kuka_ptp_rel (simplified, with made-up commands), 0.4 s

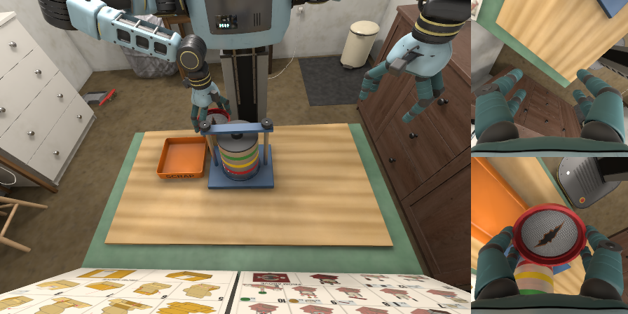R joints 113 39 -121 132 -90 63 126, 342 -98 910, 5 7 -100, -79 61 1, 102, tips 18 -59 132, 19 59 132, -19 59 132, -19 -59 132. L joints 100 62 -82 95 -84 106 -107, 480 325 1074, 0 0 -100, -77 -63 0, 79, tips 19 48 131, 19 -48 131, -19 -48 131, -19 48 131. Torso joints 688. Base. Camera 853 37 1404, -58 -9 -81, -3 100 -9

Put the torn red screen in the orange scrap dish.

R: PTP_REL {A1 -1.10, A2 10.58, A3 -2.88, A4 -10.67, A5 1.61, A6 1.16, A7 -16.20}
R: GRIP(87.0)
L: PTP_REL {A1 0.04, A2 -0.05, A3 0.01, A4 -0.04, A5 0.01, A6 0.05, A7 0.02}
L: GRIP(79.9)
